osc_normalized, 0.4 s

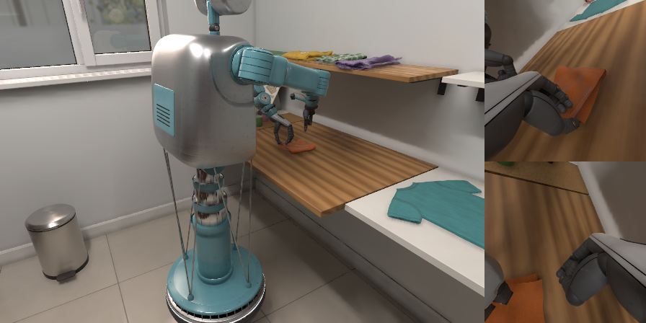R 573 26 846, -25 -12 -96, 79 55 -27, 0, tips 21 44 81, 17 48 124, 6 44 74. L 443 46 803, -14 -18 -97, -70 71 -3, 20, tips 16 -28 124, 21 -63 125, 4 -63 125. Base. Camera -500 -982 1328, 51 75 -41, 82 -57 -2

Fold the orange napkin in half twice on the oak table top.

[0.000, 0.000, 0.000, 0.000, 0.000, 0.000, 1.00, 0.000, 0.000, 0.000, 0.000, 0.000, 0.000, 0.000, 0.000, 0.000, 0.025, -0.033, 0.000, 0.000, 0.000, 0.000, 0.85, 0.000, -0.035, 0.000, 0.000, 0.037, 0.001, 0.000, 0.038, 0.001, 0.000, 0.000, 0.000]
